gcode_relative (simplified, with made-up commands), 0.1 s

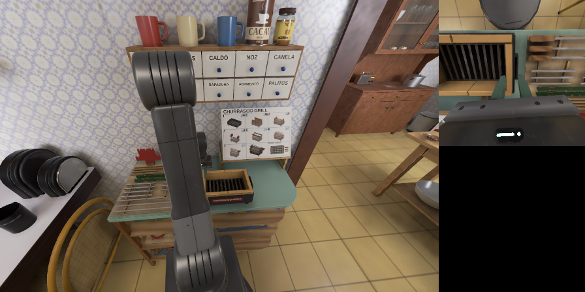R 441 -51 153, 0 0 -100, 6 100 0, 26. Base. Camera -85 -20 749, 77 -18 -61, -23 -97 0

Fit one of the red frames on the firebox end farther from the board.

G91 G1 X10.2 Y4.6 Z6.0 A0.0 B0.0 C3.8 S21.8
